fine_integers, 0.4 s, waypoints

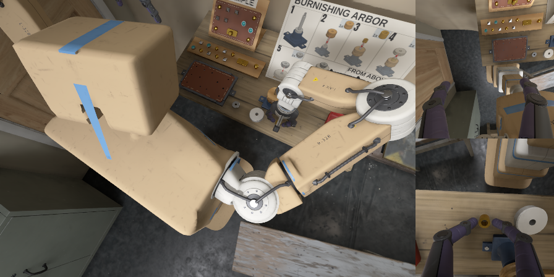R 330 -233 20, -1 0 -100, -6 100 0, 26, tips 0 -21 146, 0 21 147. L 309 268 359, 0 0 -100, 0 -100 0, 126, tips 0 75 146, 0 -74 147. Base. Camera -3 -258 848, 16 26 -95, 53 -84 -14
32984,-23273,1959,958,-31349,-46,2602,0,-2143,14566,0,2119,14668,30915,26821,35857,31405,4,-32,12610,0,7456,14601,0,-7407,14653,0,0,0

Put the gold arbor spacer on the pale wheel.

32967,-23291,1796,965,-31369,-47,452,0,-1599,14564,0,1433,14665,30890,26816,35868,31403,5,-16,12610,0,7456,14601,0,-7407,14654,17,-14,2
